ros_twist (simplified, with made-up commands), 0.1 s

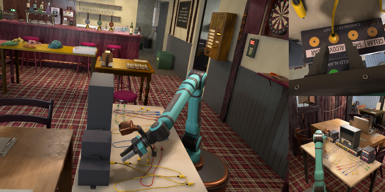R 759 500 74, 77 -4 -64, 5 100 -1, 31. Camera 1056 1527 767, -32 -89 -32, -95 30 12

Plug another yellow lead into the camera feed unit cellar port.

twist: {linear: {x: -0.063, y: 0.024, z: 0.006}, angular: {x: -0.01, y: 0.05, z: 0.73}}
gripper: {position: 0.031}
